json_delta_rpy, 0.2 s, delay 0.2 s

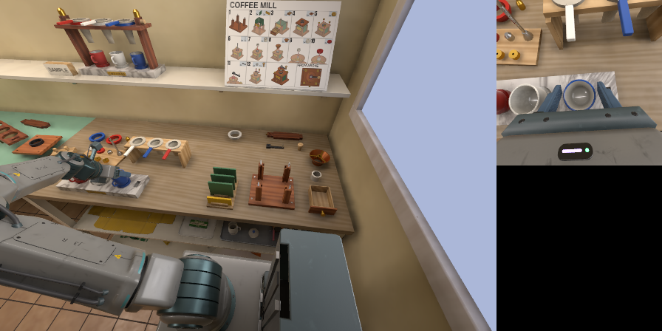R 546 -387 937, 1 -57 -82, -100 0 -1, 68. Base. Head -83 46. Camera -67 70 1533, 8 -69 -72, -99 -12 0

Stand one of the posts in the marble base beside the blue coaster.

{"arm": {"position": {"x": -1.3, "y": 10.9, "z": 16.8}, "grip": 0.64}}
